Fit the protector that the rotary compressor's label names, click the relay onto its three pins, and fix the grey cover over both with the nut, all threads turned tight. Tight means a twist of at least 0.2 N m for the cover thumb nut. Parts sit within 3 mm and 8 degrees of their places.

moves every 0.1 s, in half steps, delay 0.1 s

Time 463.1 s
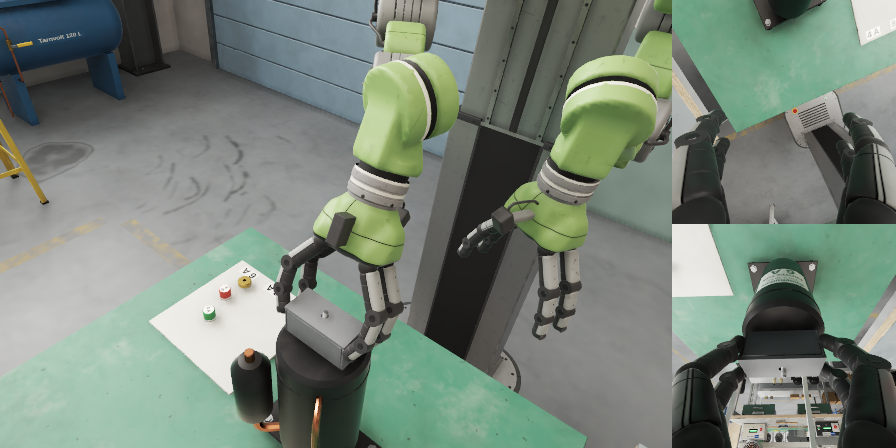C538 R503605335473591468577500436080t519450647i518546647m482546647r482450646e529571428 L563610358489599500457495590126t518574647i518426647m482426647r482574647e616576413

R500506503
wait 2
R498500504
R498496504
R498498504
R498502504
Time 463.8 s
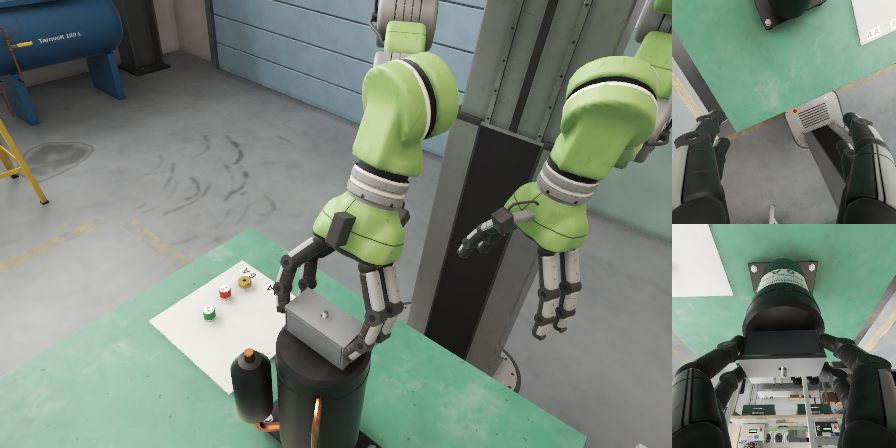C538 R503605334473591468577501436080t519450647i518546647m482547647r482451646e529571428 L563610358489599500457495590126t518574647i518426647m482426647r482574647e616577413

R499504506
R499506506
hold
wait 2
R501498504
R502486503
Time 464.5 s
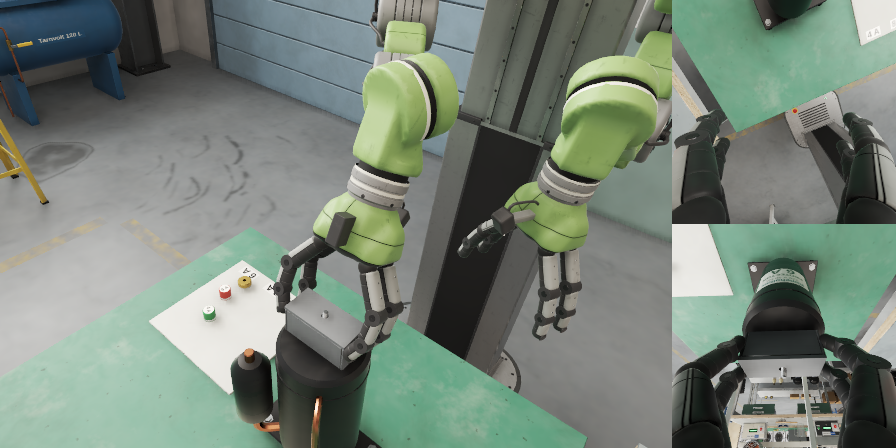C538 R503605335473591468577501436080t519450647i518546647m482547647r482451646e529571428 L563610358489599500457495590126t518574647i518426647m482426647r482574647e616577413

R502470503
R502452503
R502444503
R501442502
R501454502
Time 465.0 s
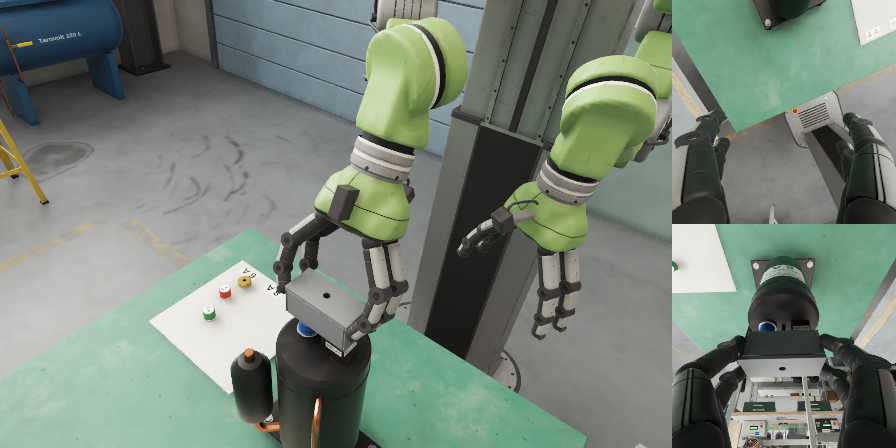C538 R503594335473591468577501436080t519450647i518546647m482547647r482450646e529567426 L563610358489599500457495590126t518574647i518426647m482426647r482574647e616576413

R498468501
R498480501
R500488503
R501494504
R502496503
